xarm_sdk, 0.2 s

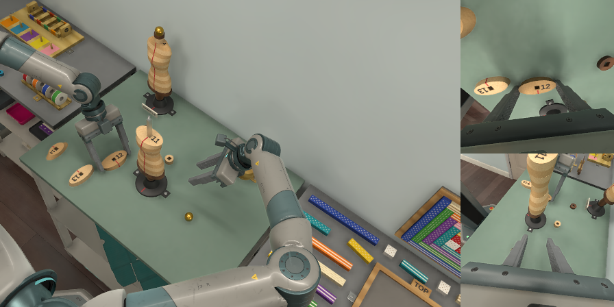R 613 -124 137, -18 58 -80, 95 30 0, 48. L 540 151 17, -5 -37 -93, 99 -14 0, 91. Base. Camera 51 -503 1199, 52 27 -81, 60 -79 13
right.set_servo_cartesian([612.5, -124.1, 137.1, 179.9, -37.2, 107.4])
right.set_gripper_position(321)
left.set_servo_cartesian([540.1, 150.8, 17.3, 179.9, 22.0, 81.7])
left.set_gripper_position(605)
base.move(0.0, 0.0, 0.0)

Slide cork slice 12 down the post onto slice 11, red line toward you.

right.set_servo_cartesian([613.5, -121.2, 135.0, 180.0, -37.2, 107.4])
left.set_servo_cartesian([540.1, 150.9, 20.4, 179.8, 22.0, 81.8])
left.set_gripper_position(528)
base.move(-0.1, -0.1, 0.0)
